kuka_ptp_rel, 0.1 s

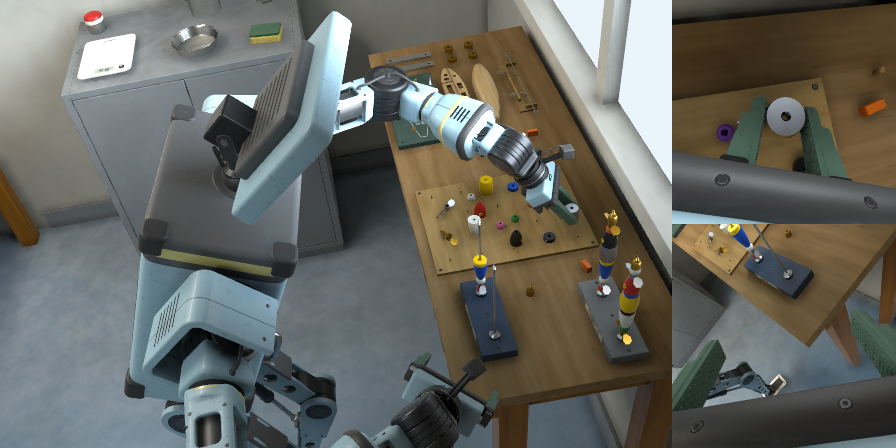R joints 69 87 -41 123 126 -54 -27, 419 -276 1070, 27 75 -60, 83 -50 -26, 110. L joints 104 38 -92 80 61 -49 38, 701 220 920, 60 -14 -78, -25 -97 -2, 31. Torso joints 442. Base. Camera 392 -972 2126, -12 71 -70, 99 1 -15

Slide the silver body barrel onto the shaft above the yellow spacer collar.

R: PTP_REL {A1 -0.24, A2 -0.15, A3 -0.21, A4 -0.12, A5 -0.15, A6 0.10, A7 -0.13}
L: PTP_REL {A1 0.67, A2 0.52, A3 0.53, A4 3.38, A5 -0.84, A6 -2.40, A7 2.37}
L: GRIP(25.9)
SET_torso({t1 1.4})
